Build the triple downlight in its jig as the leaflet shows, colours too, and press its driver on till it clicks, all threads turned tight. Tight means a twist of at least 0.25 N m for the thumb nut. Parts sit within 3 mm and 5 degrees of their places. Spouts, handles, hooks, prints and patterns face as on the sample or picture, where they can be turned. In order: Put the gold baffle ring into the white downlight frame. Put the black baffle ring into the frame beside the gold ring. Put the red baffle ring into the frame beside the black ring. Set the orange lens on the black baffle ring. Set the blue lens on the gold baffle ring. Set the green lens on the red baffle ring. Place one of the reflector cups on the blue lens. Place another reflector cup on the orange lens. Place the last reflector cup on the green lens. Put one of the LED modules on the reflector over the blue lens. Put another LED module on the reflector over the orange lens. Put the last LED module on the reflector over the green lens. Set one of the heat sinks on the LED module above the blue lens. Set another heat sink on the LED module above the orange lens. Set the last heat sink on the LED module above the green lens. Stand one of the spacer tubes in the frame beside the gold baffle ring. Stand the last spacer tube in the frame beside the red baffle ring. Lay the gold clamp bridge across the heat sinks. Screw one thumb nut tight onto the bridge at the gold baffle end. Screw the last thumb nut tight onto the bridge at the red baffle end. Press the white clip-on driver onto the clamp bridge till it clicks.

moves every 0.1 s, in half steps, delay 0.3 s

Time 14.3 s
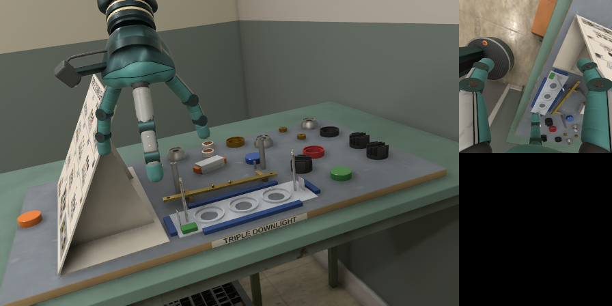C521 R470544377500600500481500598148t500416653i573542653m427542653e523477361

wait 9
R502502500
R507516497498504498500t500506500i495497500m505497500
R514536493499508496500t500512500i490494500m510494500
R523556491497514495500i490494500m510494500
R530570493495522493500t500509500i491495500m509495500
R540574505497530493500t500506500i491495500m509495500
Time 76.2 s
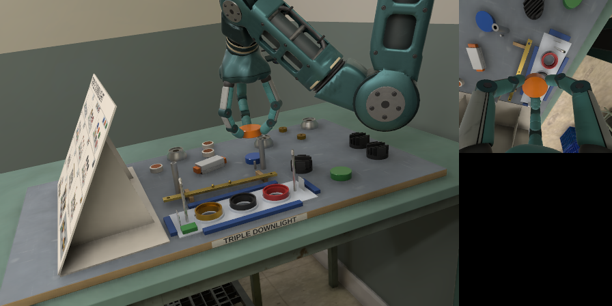C521 R507558438500600500512500401039t500471652i524514652m476514652e558540401

Ri488490494m512492495 B504500447
Ri488490494m512492495 B503500454
Ri488490494m512492495 B503500461
Ri488490494m512492495 B502500469
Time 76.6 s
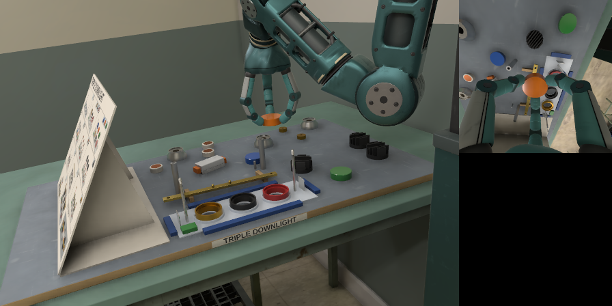C521 R518558452500600500494500400039t500471652i524514652m476514652e561540406

Ri488490494m512492495 B502500476
Ri488490494m512492495 B501500484
R498500500i488490494m512492495 B501500492
Ri488490494m512492495
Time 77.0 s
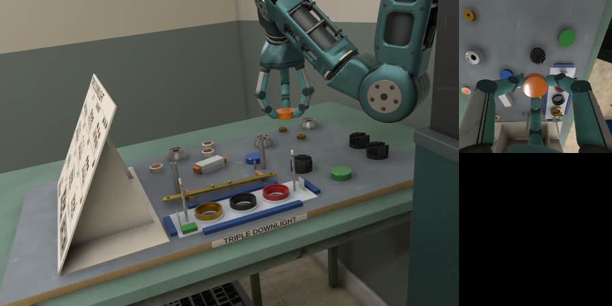C521 R526558458500600500483500401039t500471652i524514652m476514652e563540408

Ri488490494m512492495
Ri488490494m512492495
Ri488490494m512492495
Ri488490494m511492495
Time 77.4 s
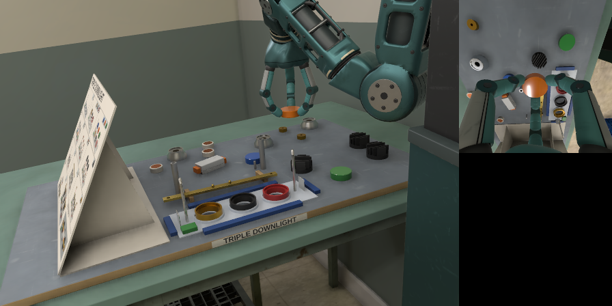C521 R527558460500600500481500402039t500471652i524514652m476514652e563540408

Ri488490494m511492495
Ri488490494m511491495
Ri488490494m511491495
Ri488490494m511491495
Ri488490494m511491495
R497500495500498500500i489490494m511491495
R486500482500494500500i489490494m511491495
R473500465500488500500i489490494m511491495
R459500447500484500500i489490495m511491495
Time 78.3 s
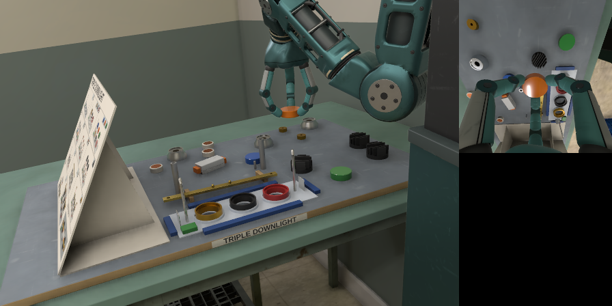C521 R527558459500600500481500402039t500471652i524514652m476514652e563540408

R450502435500478500500i489490495m511491495
R439506422500472500500i489490495m511491495
R436514417500468500500i489490495m511491495
R434522414500462500500i489490495m511491495
